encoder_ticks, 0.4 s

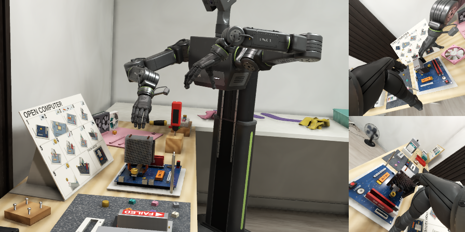R joints 70 11 -81 81 49 -55 33, 572 100 175, 5 5 -100, 75 65 7, 81, tips 12 -27 93, 17 105 94, 4 104 96, -11 105 93, -24 99 77. L joints 132 74 -123 113 99 -56 7, 494 296 350, 0 0 -100, -87 50 0, 81, tips 13 10 103, 18 -89 104, 3 -90 105, -11 -90 102, -24 -88 86. Torso joints 747. Base. Camera 1488 1208 513, -68 -71 -20, -73 68 6
2846,2178,1128,2970,2607,1417,2425,81,12,-27,93,17,105,94,4,104,96,-11,105,93,-24,99,77,3548,2895,652,3331,3169,1409,2124,81,13,10,103,18,-89,104,3,-90,105,-11,-90,102,-24,-88,86,747,0,0,2048

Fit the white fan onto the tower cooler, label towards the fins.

2820,2447,1147,3281,2595,1358,2495,81,13,-20,97,17,99,97,4,100,98,-11,102,95,-24,99,77,3547,2896,651,3331,3169,1410,2123,81,13,10,103,18,-89,104,3,-90,105,-11,-90,102,-24,-88,86,747,0,0,2048
